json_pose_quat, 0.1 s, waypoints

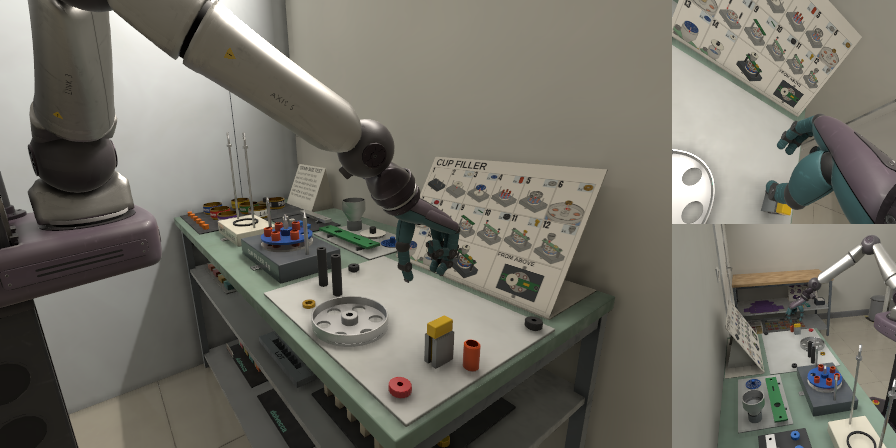R 444 -415 134, 0 0 -100, 96 -28 0, 44, tips 15 17 125, 23 76 125, 7 76 125, -10 40 66, -22 39 60. Base. Camera -37 -737 382, 64 71 -28, 73 -68 -5
{"arm": {"position": [0.444, -0.415, 0.134], "rotation": [0.002, 0.801, 0.599, 0.001], "gripper": 0.044, "thumb": [0.015, 0.017, 0.125], "index": [0.023, 0.076, 0.125], "middle": [0.007, 0.076, 0.125], "ring": [-0.010, 0.040, 0.066], "little": [-0.022, 0.039, 0.060]}, "base": [0.000, 0.000, 0.000]}

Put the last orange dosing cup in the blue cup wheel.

{"arm": {"position": [0.436, -0.461, 0.117], "rotation": [0.003, 0.816, 0.577, -0.001], "thumb": [0.015, 0.017, 0.124], "middle": [0.007, 0.077, 0.125], "ring": [-0.010, 0.041, 0.065], "little": [-0.021, 0.039, 0.060]}}
